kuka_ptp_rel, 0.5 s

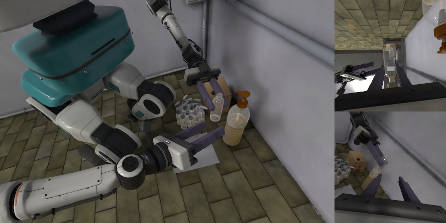R joints 16 35 -58 95 118 -16 60, 423 36 421, 39 88 -27, 84 -22 49, 62. L joints -19 43 -27 104 -19 14 51, 407 145 410, 71 -66 -24, 65 75 -13, 37. Torso joints 12. Camera 500 -226 833, -43 49 -76, 84 52 -15

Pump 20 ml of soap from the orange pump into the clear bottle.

R: PTP_REL {A1 12.92, A2 0.08, A3 -15.98, A4 1.40, A5 0.99, A6 12.21, A7 -4.59}
R: GRIP(102.2)
L: PTP_REL {A1 0.99, A2 10.23, A3 -4.65, A4 4.34, A5 2.82, A6 -11.74, A7 5.24}
L: GRIP(32.9)
